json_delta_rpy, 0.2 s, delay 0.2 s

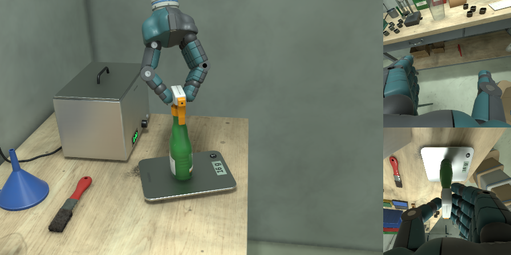R 416 -668 231, 14 40 -91, -90 43 5, 18, tips 0 -24 180, 43 20 183, 14 20 183, -14 20 183, -43 20 183. L 576 309 114, 59 -52 -61, -74 -65 -17, 156, tips 0 97 180, 43 -93 183, 14 -93 183, -14 -93 183, -43 -93 183. Camera 871 -14 573, -53 -70 -48, -80 61 -1

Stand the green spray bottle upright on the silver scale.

{"right": {"position": {"x": -0.2, "y": 0.3, "z": 0.2}, "grip": 0.13, "thumb": {"thumb_x": 0.0, "thumb_y": -7.0, "thumb_z": 2.0}, "index": {"index_x": 0.0, "index_y": 4.1, "index_z": 1.1}, "middle": {"middle_x": 0.0, "middle_y": 4.2, "middle_z": 1.1}, "ring": {"ring_x": 0.0, "ring_y": 4.1, "ring_z": 1.1}, "little": {"little_x": 0.0, "little_y": 4.1, "little_z": 1.1}}, "left": {"position": {"x": -0.2, "y": 0.3, "z": 0.0}}}
